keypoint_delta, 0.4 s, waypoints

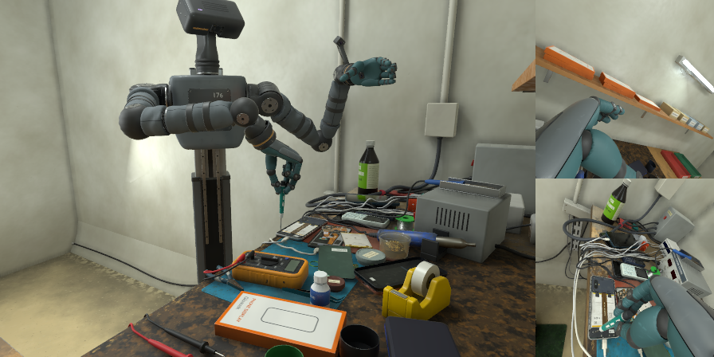R 34 213 841, 0 100 7, 88 -3 47, 2, tips 15 37 124, 25 56 126, 6 54 125, -10 43 58, -21 41 52. L 250 -69 923, -39 24 -89, -87 23 44, 96, tips 15 12 123, 21 -106 124, 4 -106 125, -13 -107 122, -28 -104 102. Camera 342, 0 22 98, 100 1 0

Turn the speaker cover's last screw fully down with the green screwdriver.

R500501501504500500496500497t501504499i498496499m500499499r500499502l500499502 L500500500499500500499500500
